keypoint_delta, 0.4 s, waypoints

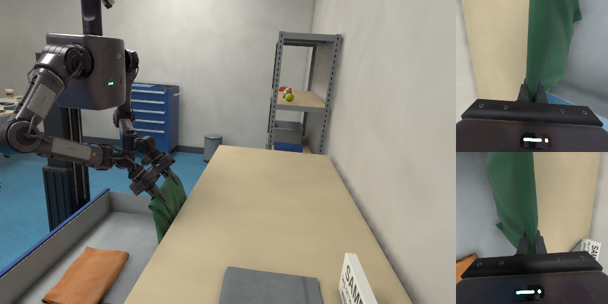R -221 545 1097, 67 74 0, 74 -66 -11, 10. L -197 545 1261, 64 75 -17, -74 66 11, 10. Base. Camera 1417, 2 29 96, 100 -6 0

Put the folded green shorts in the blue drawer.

R394598516477514502474525503 L394599515478513503475524504 B500500500
